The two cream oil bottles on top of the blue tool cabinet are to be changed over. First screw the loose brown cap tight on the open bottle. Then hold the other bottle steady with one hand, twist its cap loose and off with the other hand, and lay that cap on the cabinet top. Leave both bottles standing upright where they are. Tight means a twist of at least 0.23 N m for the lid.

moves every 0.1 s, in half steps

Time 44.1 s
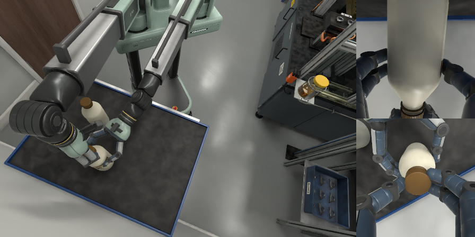C565 R444640286500600500566500425025t500480645i512522646m488522646e447585310 L445660286442529424580500440063t500539645i512459647m488459647e490639357

R499496499500364500500
R500496500499364501500
R501496499499364501500
R501496499499364501500
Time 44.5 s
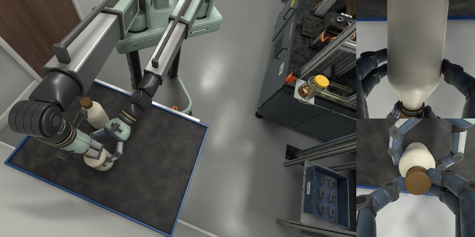C565 R444639286500600500600500500025t500480645i512522646m488522646e447585310 L445660287442529424580500440063t500539645i512459647m488458647e490639357

R503496497500364503500
R503496497500364503500
R503496497499374501500
R501496499499390501500
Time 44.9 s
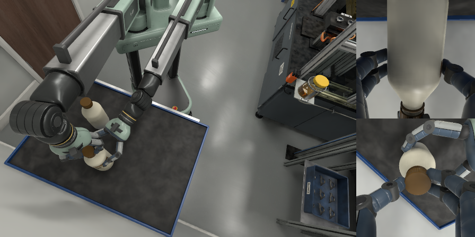C565 R444639285499600500580501560025t500480645i512522646m488522646e447585310 L445660286442529424580500440063t500539645i512459647m488458647e490639356

R503496500499412501500
R503494500499436501500
R503492500499458501500
R501490501
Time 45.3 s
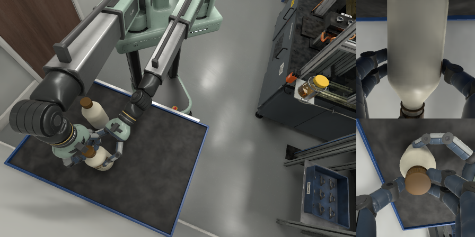C565 R444639285499600499548502588025t500480645i512522646m488522646e447584310 L445660286442529424580500440063t500539645i512459647m488458647e490639356

R501492501
R501494501500496500500
hold
hold
